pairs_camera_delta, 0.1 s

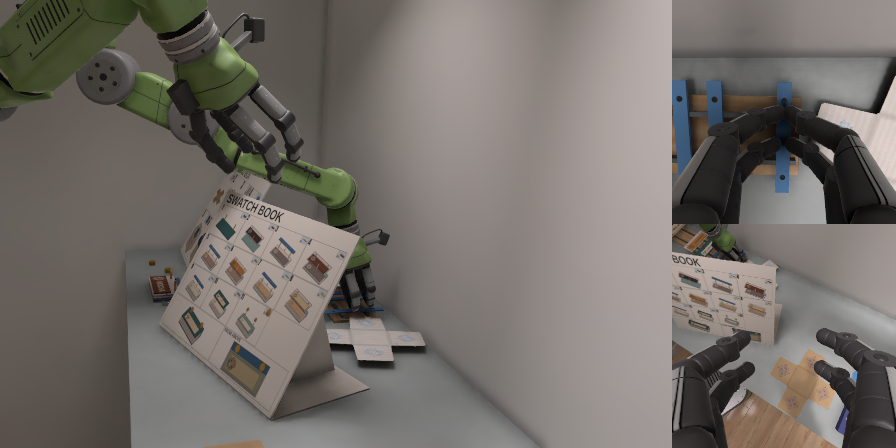R -92 -79 752, 35 69 63, 76 19 -62, 63, tips 18 -40 147, 18 40 147, -18 40 147, -18 -40 147. L 53 166 1352, 21 93 29, 29 23 -93, 0, tips 18 6 146, 18 -7 146, -18 -10 146, -18 9 146. Base. Camera 496, 6 -97 -22

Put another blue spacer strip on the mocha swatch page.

R: grip=+1 thumb thumb_x=+0 thumb_y=+0 thumb_z=+0 index index_x=+0 index_y=+1 index_z=+0 middle middle_x=+0 middle_y=+0 middle_z=+0 ring ring_x=+0 ring_y=+1 ring_z=+0 | L: position x=-1 y=+0 z=+0 rotation rx=+0.0 ry=+0.0 rz=+0.1 thumb thumb_x=+0 thumb_y=-2 thumb_z=-1 index index_x=+0 index_y=+4 index_z=-2 middle middle_x=+0 middle_y=+5 middle_z=-2 ring ring_x=+0 ring_y=-5 ring_z=-2 | base forward=+0 left=+0 turn_left=+0.0
